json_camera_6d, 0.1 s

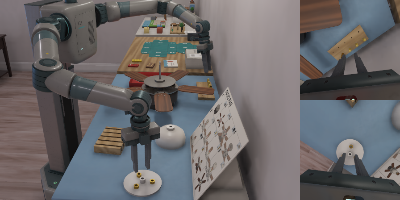R -31 245 1106, 1 90 43, 92 -18 36, 36. L 354 -186 1842, 18 93 31, 57 -36 74, 34. Base. Camera 771, -1 -90 -43
{"right": {"position": [-0.031, 0.245, 1.106], "rotation": [-0.399, -0.387, 0.832, 0.917, -0.179, 0.356], "gripper": 0.036}, "left": {"position": [0.354, -0.186, 1.842], "rotation": [-0.799, -0.049, 0.600, 0.574, -0.359, 0.736], "gripper": 0.034}, "base": [0.000, 0.000, 0.000]}

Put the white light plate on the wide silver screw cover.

{"right": {"position": [-0.030, 0.276, 1.122], "rotation": [-0.397, -0.387, 0.832, 0.918, -0.178, 0.356], "gripper": 0.036}, "left": {"position": [0.363, -0.151, 1.854], "rotation": [-0.799, -0.047, 0.600, 0.574, -0.357, 0.737], "gripper": 0.034}, "base": [0.000, 0.000, 0.000]}
